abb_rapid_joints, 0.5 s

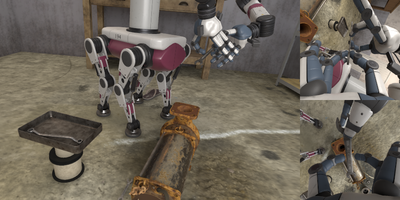R joints 143 11 16 122 -14 17 4, 503 -108 528, 4 37 -93, 100 4 6, 21, tips 0 -21 129, 23 101 131, 0 18 130, -23 100 132. L joints 82 28 99 83 125 57 -86, 505 -54 558, -45 -81 -37, -2 -41 91, 0, tips 0 6 143, 23 -78 145, 0 -10 146, -23 -77 145. Torso joints 9. Camera 851 -818 660, -61 68 -41, 72 69 7
T_ROB_R: MoveAbsJ [143.4,11.2,15.9,121.9,-13.5,16.7,3.6], vmax, fine, tool0;
T_ROB_R: g_MoveTo 21.3;
T_ROB_R: Set_thumb [0.0,-20.6,128.6];
T_ROB_R: Set_index [23.0,100.8,130.8];
T_ROB_R: Set_middle [0.0,18.4,130.3];
T_ROB_R: Set_ring [-23.0,99.6,131.9];
T_ROB_L: MoveAbsJ [82.4,27.9,99.3,83.3,125.2,57.0,-86.2], vmax, fine, tool0;
T_ROB_L: g_MoveTo 0.0;
T_ROB_L: Set_thumb [0.0,5.9,143.4];
T_ROB_L: Set_index [23.0,-77.7,145.0];
T_ROB_L: Set_middle [0.0,-9.5,145.6];
T_ROB_L: Set_ring [-23.0,-77.5,145.2];
Set_torso [9.2];

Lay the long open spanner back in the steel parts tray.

T_ROB_R: g_MoveTo 7.2;
T_ROB_R: Set_thumb [0.0,-14.8,128.6];
T_ROB_R: Set_index [23.0,103.3,128.4];
T_ROB_R: Set_middle [0.0,10.1,130.3];
T_ROB_R: Set_ring [-23.0,102.6,128.8];
T_ROB_L: MoveAbsJ [82.3,27.9,99.4,83.3,125.2,57.1,-86.3], vmax, fine, tool0;
T_ROB_L: Set_thumb [0.0,-20.0,126.5];
T_ROB_L: Set_index [23.0,-78.5,145.1];
T_ROB_L: Set_middle [0.0,34.4,110.6];
T_ROB_L: Set_ring [-23.0,-78.2,145.2];
